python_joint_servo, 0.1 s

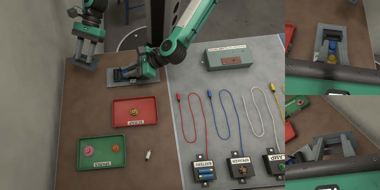R joints -1 9 -49 85 -47 -41 -111, 486 -4 94, 82 14 -56, 16 -99 -1, 39. L joints -13 10 -5 81 71 -47 90, 429 153 41, 46 -68 -57, -83 -55 -1, 19. Torso joints 930. Base. Camera 679 434 691, -28 -25 -93, -54 84 -7
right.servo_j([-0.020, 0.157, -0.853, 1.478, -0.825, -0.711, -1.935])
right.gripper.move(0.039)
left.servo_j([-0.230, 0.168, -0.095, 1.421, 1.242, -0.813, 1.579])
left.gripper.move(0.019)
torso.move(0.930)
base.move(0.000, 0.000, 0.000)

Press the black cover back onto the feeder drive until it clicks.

right.servo_j([-0.021, 0.157, -0.853, 1.479, -0.826, -0.711, -1.935])
right.gripper.move(0.029)
left.servo_j([-0.250, 0.180, -0.094, 1.484, 1.213, -0.826, 1.635])
left.gripper.move(0.026)
